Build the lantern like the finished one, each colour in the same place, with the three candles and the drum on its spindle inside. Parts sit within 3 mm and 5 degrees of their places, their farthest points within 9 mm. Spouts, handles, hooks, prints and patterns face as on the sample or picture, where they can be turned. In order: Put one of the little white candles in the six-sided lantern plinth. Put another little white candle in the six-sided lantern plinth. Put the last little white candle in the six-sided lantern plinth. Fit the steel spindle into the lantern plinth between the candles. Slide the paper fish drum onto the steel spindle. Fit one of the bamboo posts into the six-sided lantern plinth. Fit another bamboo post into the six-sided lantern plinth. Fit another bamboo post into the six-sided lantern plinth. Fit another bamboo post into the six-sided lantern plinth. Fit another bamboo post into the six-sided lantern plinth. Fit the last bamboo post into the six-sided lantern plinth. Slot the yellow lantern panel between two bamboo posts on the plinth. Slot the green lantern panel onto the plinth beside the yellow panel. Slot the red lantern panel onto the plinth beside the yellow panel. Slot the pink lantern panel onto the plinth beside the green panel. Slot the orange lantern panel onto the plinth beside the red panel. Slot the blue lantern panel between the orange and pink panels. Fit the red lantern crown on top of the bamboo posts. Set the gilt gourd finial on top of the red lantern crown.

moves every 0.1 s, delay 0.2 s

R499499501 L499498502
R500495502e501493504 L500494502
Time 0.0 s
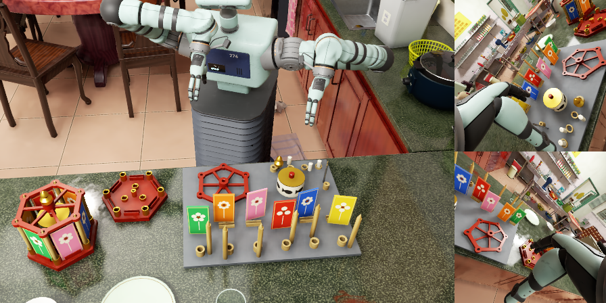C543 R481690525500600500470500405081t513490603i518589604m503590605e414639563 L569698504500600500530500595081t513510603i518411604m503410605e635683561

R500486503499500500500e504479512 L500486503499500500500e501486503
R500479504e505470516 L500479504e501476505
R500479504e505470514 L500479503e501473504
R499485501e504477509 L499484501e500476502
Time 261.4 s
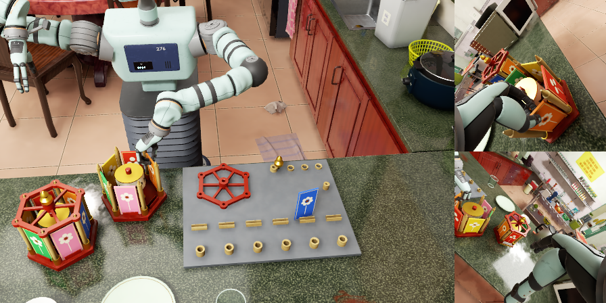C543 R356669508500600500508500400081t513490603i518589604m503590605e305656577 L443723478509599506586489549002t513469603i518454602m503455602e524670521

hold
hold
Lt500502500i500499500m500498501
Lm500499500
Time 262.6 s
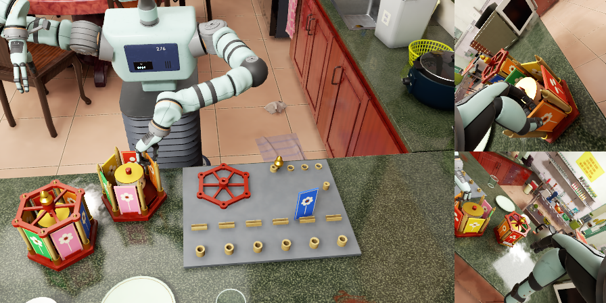C543 R356669508500600500508500400081t513490603i518589604m503590605e305656577 L443723478509599506586489549012t512476604i518451603m503452603e523670521

Lt499504500
Li500497501m500498501
Li500497501m500497501
hold
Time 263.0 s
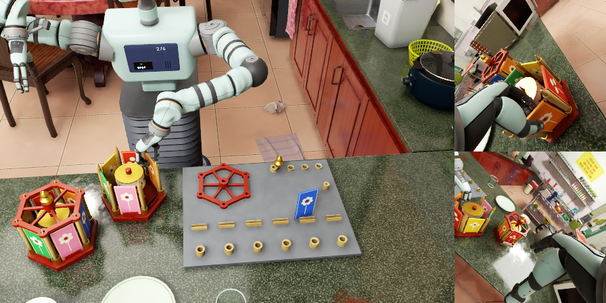C543 R356669508500600500508500400081t513490603i518589604m503590605e305656577 L443723478509599506586489549020t511480604i518447604m503449604e523670521

L501497501t501500500i499495501m500493501
L501490501i499495501
L501481501
L504475501500499500500t501500500
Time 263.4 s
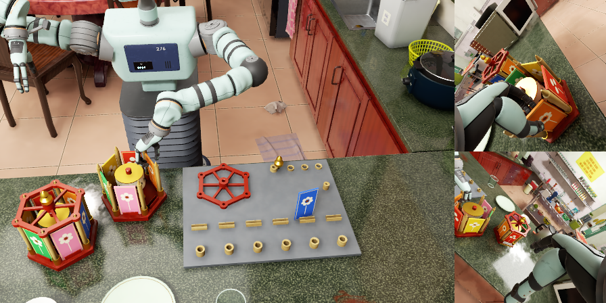C543 R356669508500600500508500400081t513490603i518589604m503590605e305656577 L443720478509599506586489549026t512480604i518442605m503442605e524669521

L509473499500498500500
L522476496499495500500
L536479492499491500500
L544484490499488500500
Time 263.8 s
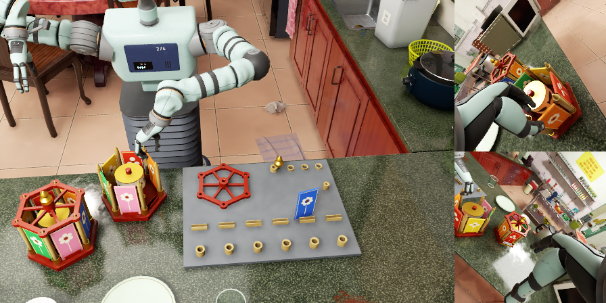C543 R356669508500600500508500400081t513490603i518589604m503590605e305656577 L450710476508599506583490555027t513480604i517441606m503441605e527663524

L548489489499486500500e524492517
L549493489499485500500e524495518
L548495488499484500500e521497517
L548496488499484500500e519497517
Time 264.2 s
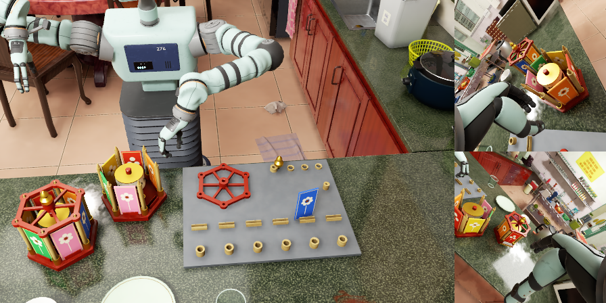C543 R357669508500600500508500400081t513490603i518589604m503590605e305656577 L468706471507600506571491569027t513480604i517441606m503441605e538660532

L549497489498483500500
L548498489498483500500
L546498489498483500500
L546499489499483500500
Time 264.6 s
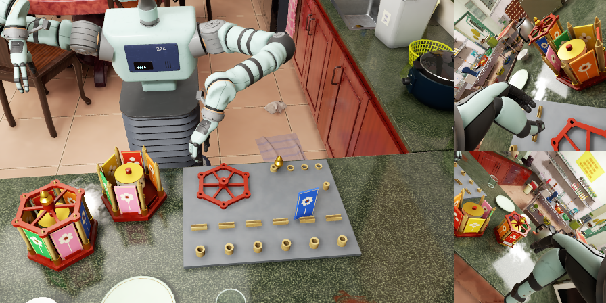C543 R357669508500600500508500400081t513490603i518589604m503590605e305656577 L492705464504600505548493587027t513480604i517441606m503441605e547659539

L546499489499483500500
L546499489498483500500
L546499490498483500500
L546500490498483499500
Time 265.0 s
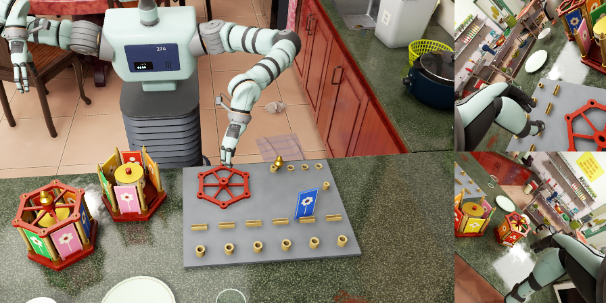C543 R357669508500600500508500400081t513490603i518589604m503590605e305656577 L512706459502600504524496597027t513480604i517441606m503441605e551660545

L547501489498483499500
L548501488498483500500e501501501
L548502489498483500500
L547504489498484500500
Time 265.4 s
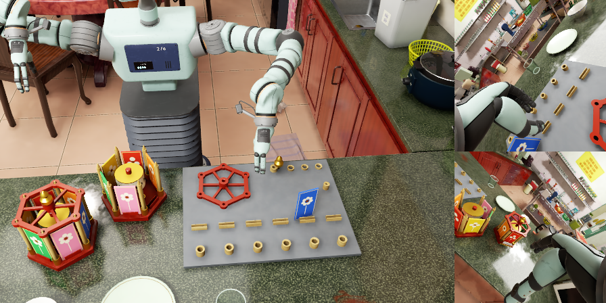C543 R357669508500600500508500400081t513490603i518589604m503590605e305656577 L534707453501600502497498600027t513480604i517441606m503441605e553660547

L547506489499485500500
L546510489499487500500
L542514490498489499500
L531517493498492499500
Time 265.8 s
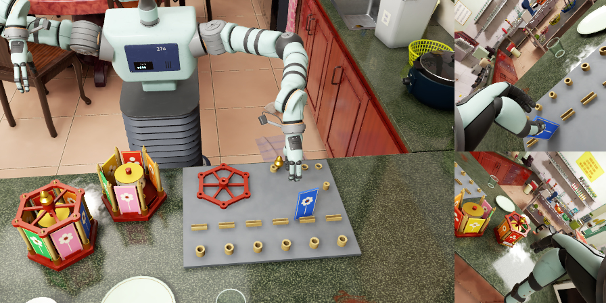C543 R357669508500600500508500400081t513490603i518589604m503590605e305656577 L555711448500600501476499597027t513480604i517441606m503441605e553664544

L518518496499495499500
L508511498
hold
hold
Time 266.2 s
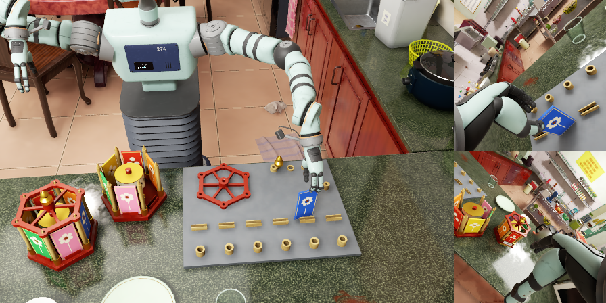C543 R357669508500600500508500400081t513490603i518589604m503590605e305656577 L562717445500600500470500595027t513480604i517441606m503441605e551669542

hold
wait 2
L499498501
L498498501
hold
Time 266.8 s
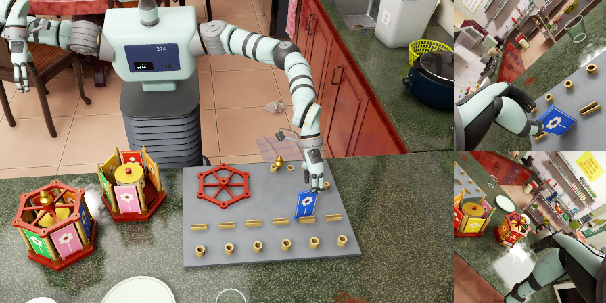C543 R357669508500600500508500400081t513490603i518589604m503590605e305656577 L562717445501600500470500595027t513480604i517441606m503441605e551669542

hold
hold
L500507502500499501500t500498500i500503500m500502500
L500514502t500495499i500504499
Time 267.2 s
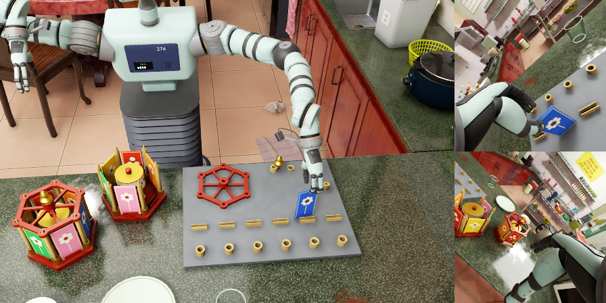C543 R357669508500600500508500400081t513490603i518589604m503590605e305656577 L562717445501600500470500595027t513480604i517441606m503441605e551668542

L500514502t500498500i500503500m500502500
L500512502t500498500
L499506501t500497500i500502500
L499500501t500501500i500501500
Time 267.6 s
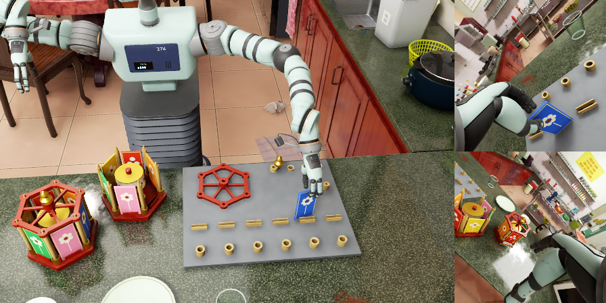C543 R357669508500600500508500400081t513490603i518589604m503590605e305656577 L562724446500600500469500595021t513477604i517444605m503443605e551671542

Lt500497499i500503499m500502499
Lt500499500i501500500m500502500
Li501501500
Lt500497500i500503499m500503499
Lt500496499i500503499
Lt500496499i500503499m500503499
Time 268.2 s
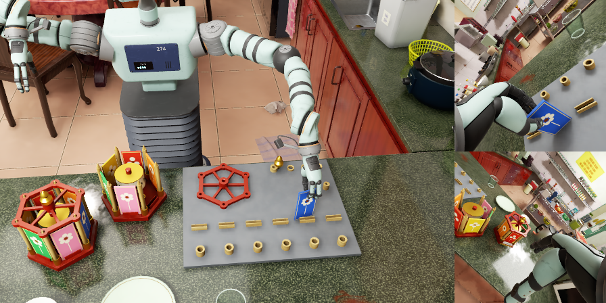C543 R357669508500600500508500400081t513490603i518589604m503590605e305656577 L562724446500600500469500595017t513475604i518446605m503445605e551671541

Lt500496499i500503499m500503499
hold
Lt500498500i500503499m500503499
Lt500498500i500503499m500503499
Lt500498500
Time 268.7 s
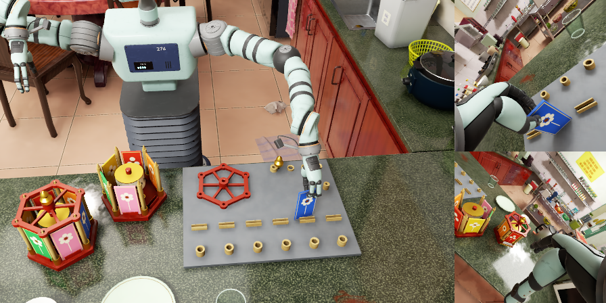C543 R357669508500600500508500400081t513490603i518589604m503590605e305656577 L562724446500600500469500595007t513470603i518452603m503450603e551671541

Lt501497500i500503499m500503499
hold
Lt500496499i500503499m500503499
hold
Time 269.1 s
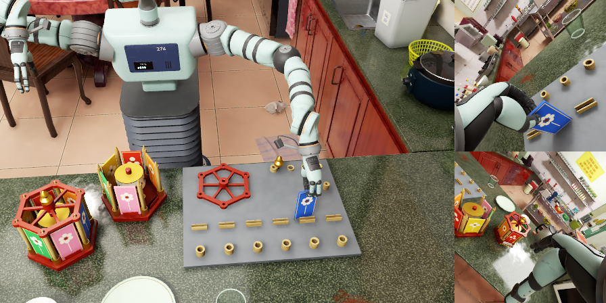C543 R357669508500600500508500400081t513490603i518589604m503590605e305656577 L562724446500600500469500595003t513469603i518454603m503453602e551671541

L500497501m500503499
L500488501
L498479502e498489499
L492476503500499500500m501501499
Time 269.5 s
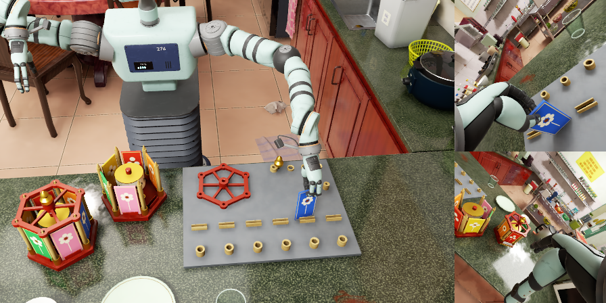C543 R357669508500600500508500400081t513490603i518589604m503590605e305656577 L562723445500600500469500595002t513468603i518454603m503454602e551671542

L484475503500498500500
L471476504500496500500
L459477505500493500500
L454478506500492500500
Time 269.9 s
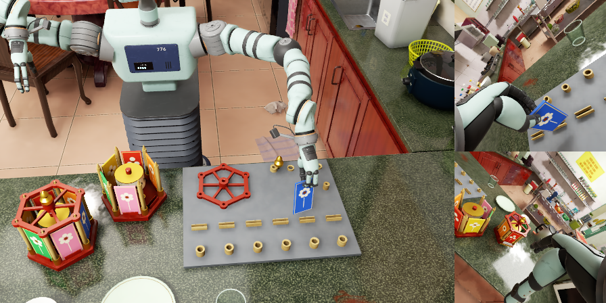C543 R357669508500600500508500400081t513490603i518589604m503590605e305657577 L554713446500600500466500594002t513468603i518454603m504454602e551664543

L452480506500491500500
L452481506500490501500
L451482505500490501500e482484486
L451483505501490500500e476483485
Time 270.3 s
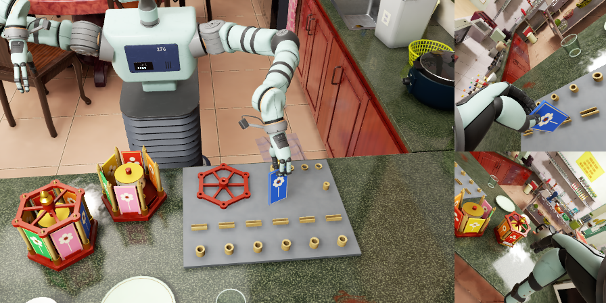C543 R357669508500600500508500400081t513490603i518589604m503590605e305657577 L533704449500600499453500588002t513468603i518454603m504454602e547657541

L451484506501490500500e474484484
L451485506500489501500e471486482
L451483506500489501500
L451483506500489500500
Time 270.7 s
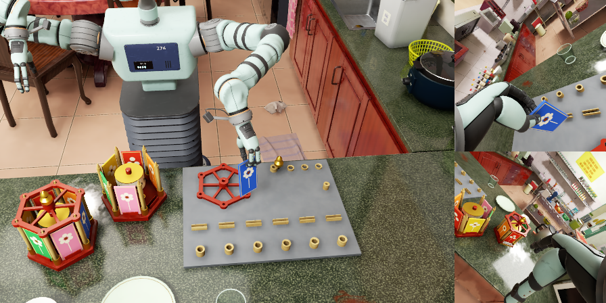C543 R357669508500600500508500400081t513490603i518589604m503590605e305656577 L511698451500600500439500579002t513468603i518454603m504454602e536649534

L451484506500489500500
L451484506500489501500
L452485506500489501500
L452485506500489500500
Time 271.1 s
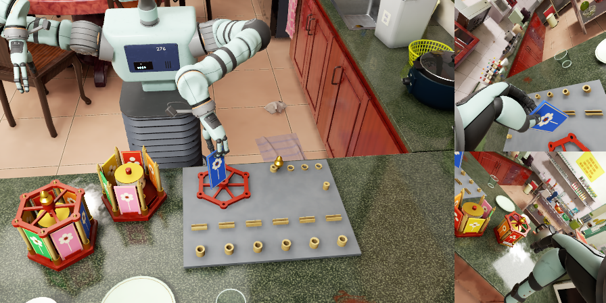C543 R356669508500600500507500400081t513490603i518589604m503590605e305656577 L489691453499600500427500568002t513468603i518454603m504454602e520642528

L452485506500490500500
L452486507500491501500
L452486507500491501500
L454487506500491500500
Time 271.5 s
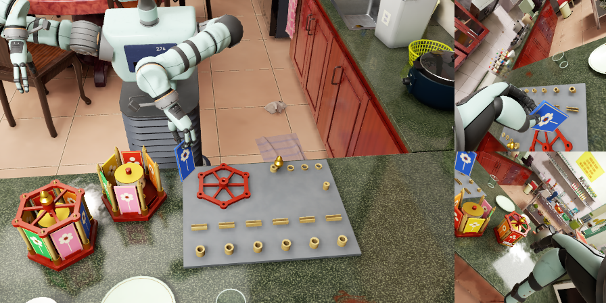C543 R356669508500600500507500400081t513490603i518589604m503590605e305656577 L467685456499600500417499555002t513468603i518454603m504454602e498638525

L457490506500493500500
L468496505500495500500
L481501503
L493501502499499501500
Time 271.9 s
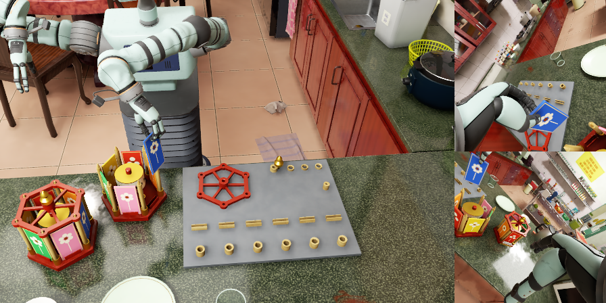C543 R356669508500600500508500400081t513490603i518589604m503590605e305656577 L447682458499600501411499545002t513468603i518454603m504454602e477640526

hold
hold
hold
hold
